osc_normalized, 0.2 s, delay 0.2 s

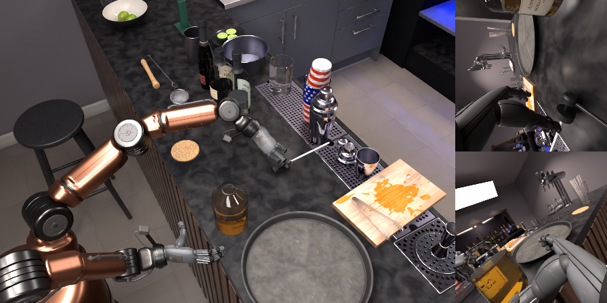R 476 246 86, 32 94 -13, 95 -32 0, 81, tips 13 -32 89, 18 110 90, 3 111 91, -11 111 88. L 610 582 92, 51 44 -74, -67 75 -1, 74, tips 31 -5 106, 20 -92 103, 5 -91 105, -9 -35 68. Camera 761 -270 1055, -24 63 -74, 95 30 -5

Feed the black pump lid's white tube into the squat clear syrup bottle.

[0.000, 0.000, 0.000, 0.000, 0.000, 0.000, -1.00, 0.000, 0.000, 0.000, 0.000, 0.000, 0.000, 0.000, 0.000, 0.000, 0.000, 0.000, 0.000, 0.007, 0.004, -0.034, 0.000, 0.000, 0.000, -0.85, -0.003, -0.060, 0.008, 0.000, 0.073, 0.005, -0.002, 0.074, 0.000, -0.001, -0.001, -0.008]
